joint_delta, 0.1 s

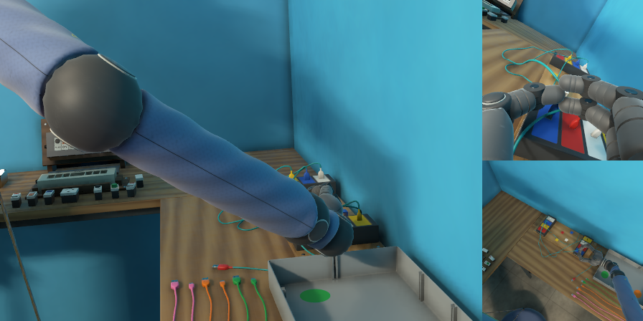R joints 50 52 -87 78 -1 54 116, 783 -215 98, 15 98 -10, 90 -10 42, 0, tips 0 -9 159, 15 5 160, -15 6 160. Torso joints 861. Base. Camera 340 -1481 537, 23 94 -24, 97 -25 -6

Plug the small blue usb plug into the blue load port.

R498498500497500501499501t500503498i500497499m500498499 B500500500
